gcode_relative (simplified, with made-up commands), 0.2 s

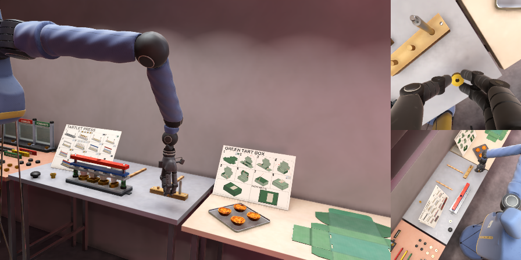R 363 -789 881, 1 0 -100, -76 -65 0, 16, tips 0 -20 176, 15 19 178, -15 18 178. Base. Camera -900 -1171 1419, 96 20 -17, 22 -97 7

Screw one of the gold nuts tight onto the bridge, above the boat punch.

G91 G1 X5.4 Y31.5 Z16.8 A-0.1 B-0.2 C8.5 S0.7
M100 (thumb) 0.0 1.1 -1.0
M100 (index) 0.0 -1.0 -1.0
M100 (middle) 0.0 -1.0 0.0
